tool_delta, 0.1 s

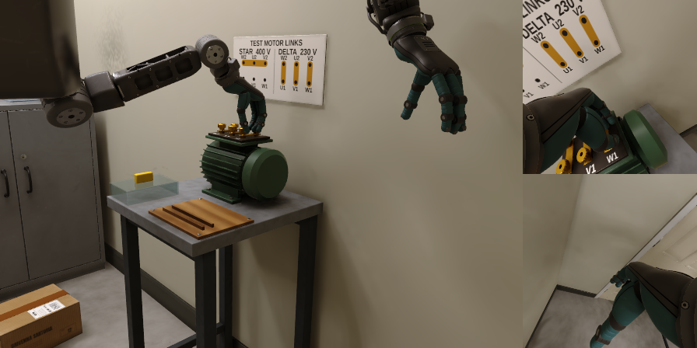R 289 93 732, 2 100 4, 41 3 -91, 96, tips 15 -12 123, 21 106 124, 4 106 125, -13 107 122. L -21 179 1134, 6 100 -6, -74 1 -67, 20, tips 15 -29 124, 21 -65 126, 5 -63 124, -12 -62 120. Base. Camera 370, 1 26 97, 100 -2 0

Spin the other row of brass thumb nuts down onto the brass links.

R499499501500500500500 L445501498499499499501t500500500i500500499m499498501r499496501 B500500500
